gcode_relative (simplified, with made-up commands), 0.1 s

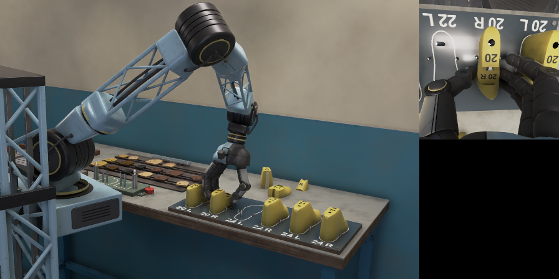R 557 -118 48, -23 0 -97, -28 96 7, 40, tips 0 -34 177, 30 39 178, 0 29 178, -30 39 178. Base. Camera -521 -1236 594, 65 72 -23, 75 -66 3

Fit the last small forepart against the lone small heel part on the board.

G91 G1 X0.3 Y0.2 Z-1.7 A0.0 B0.0 C0.0 S24.8
